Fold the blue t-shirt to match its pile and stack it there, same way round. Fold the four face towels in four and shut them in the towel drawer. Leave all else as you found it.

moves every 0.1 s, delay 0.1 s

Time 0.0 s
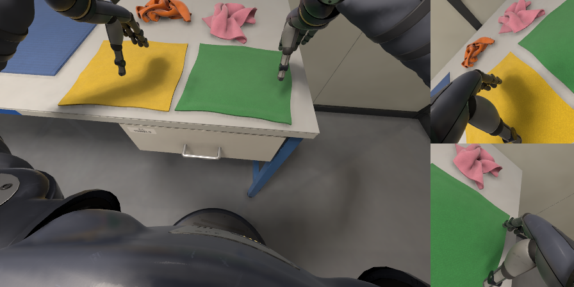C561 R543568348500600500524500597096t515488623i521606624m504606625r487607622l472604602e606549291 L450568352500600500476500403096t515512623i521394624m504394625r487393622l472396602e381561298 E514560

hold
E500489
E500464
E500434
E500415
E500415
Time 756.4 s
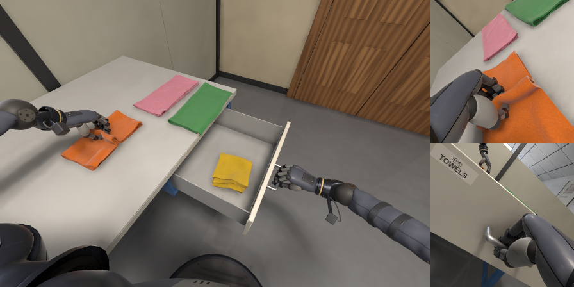C550 R560654330444577531433436537000t517540624i520550625m505543623r488546622l473559609e626595243 L400616355504600507457508410010t516459620i520436623m504432624r488432621l472430609e366548257 E512550

L499499499501500500500t502485494i500512497m500507499r500505500l500504500
Ll500503500
Lt502483492i499513496m501507498r500504500l500503500
Lt502481492i499514496m501507498l500503500
Lr500503500
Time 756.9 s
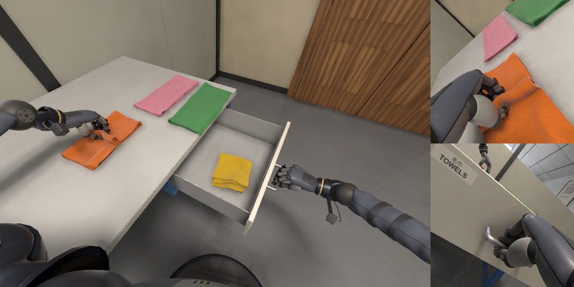C550 R560654330444577531433436537000t517540624i520550625m505543623r488546622l473559609e626595243 L400616355504600508457509410007t517458621i521437624m504436624r487438622l472437609e366547257 E512550

L500500499501500499500t502480491i499515495m500507498
Lt502479490i499516494m500508497r500503500l500502500
Li500517495
L499499500
Lr500502499
Lt502478489i498517494m500508497r500503499l500501500
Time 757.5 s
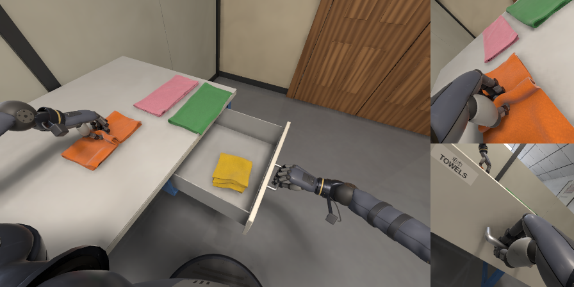C550 R560654330444577531433436537000t517540624i520550625m505543623r488546622l473559609e626595243 L400615355505599509457510410006t517458621i522438625m504437624r487440622l472439609e366547257 E512550

L500500499
L500499499t502477489l500501500
hold
Ll500501500
Li500518494m501508498r500502500
Lm501508497
Lt502476488i500518493
Li499518493m500509497r501503499l500501500
L500499499
hold
Lr500502500
Li500519493
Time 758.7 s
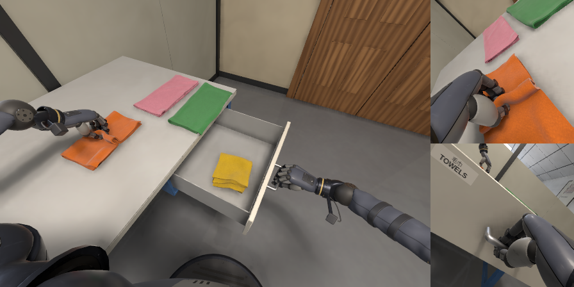C550 R560654330444577531433436537000t517540624i520550625m505543623r488546622l473559609e626595243 L400615355505599509457510410005t516459622i520438625m504439625r488443622l472442609e366547256 E512550

L499497499
L499493499
Rm500497498 L500490500t502475488
L500487500l500501500
L500483499499500501500
L500481499498500501500r500502499
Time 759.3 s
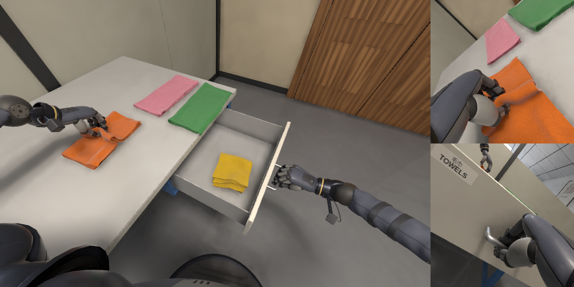C550 R560654330444577531433436537000t517540624i520550625m506543623r488546621l473559609e626595243 L400611356505599509457510410005t517458622i521438626m504439625r487443622l472442609e366547256 E512550

L500480500m501509496
Rt507530486 L500480500499500500500
L500480499
L500480500499500501500
L500480500
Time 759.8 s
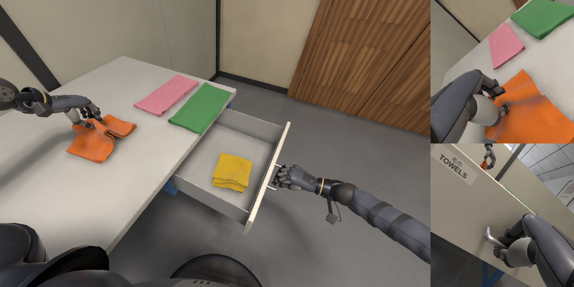C550 R560654330444577531433436537000t517540624i520550625m506543623r488546621l473559609e626595243 L400601355504600506457507410005t517459622i521438626m504439625r487443622l472443609e366546255 E512550

L501480499499500500500
L501480499
L501480499499500500500
L501480499
L501480499499500501500
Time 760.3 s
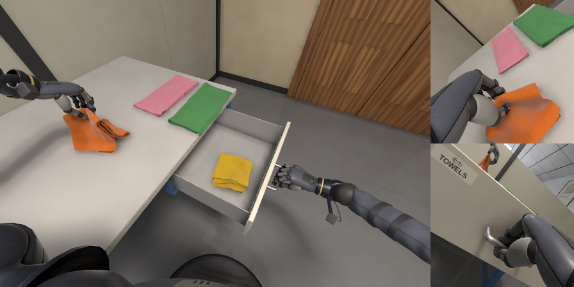C550 R560654330444577531433436537000t517540624i520550625m506543623r488546621l473559609e626595243 L400590355503600504457505410005t517459622i521438626m504439625r487443622l472443609e366546255 E512550

L501480499
L501481498
L501483498
L501486499
L500490499499500500500
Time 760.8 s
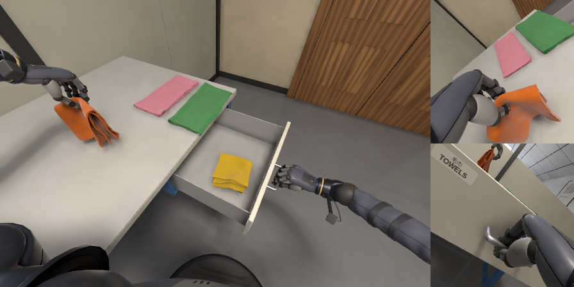C550 R560654330444577531433436537000t517540624i520550625m506543623r488546621l473559609e626595243 L401580355502600504457504410005t517458622i521438626m505440625r487444622l472443609e366547257 E512550

L500493499
L500496499
L500498499
hold
hold
